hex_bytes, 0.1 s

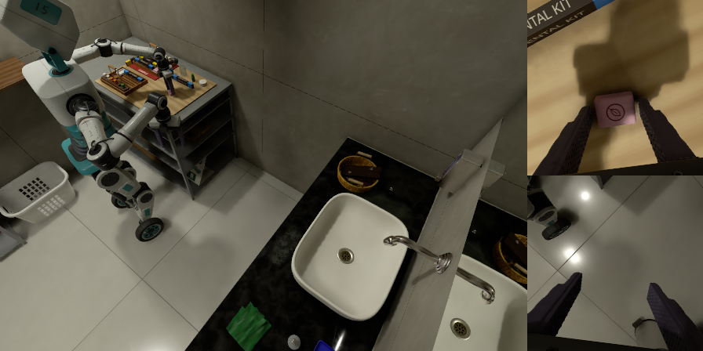R -423 974 906, 0 100 0, 100 0 2, 87. L -613 1149 1563, 0 100 0, 59 0 -81, 62. Base. Camera 2007, 1 80 60, 100 -1 0

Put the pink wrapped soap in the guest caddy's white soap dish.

8008008008008008005308008008008008008009FC800800800
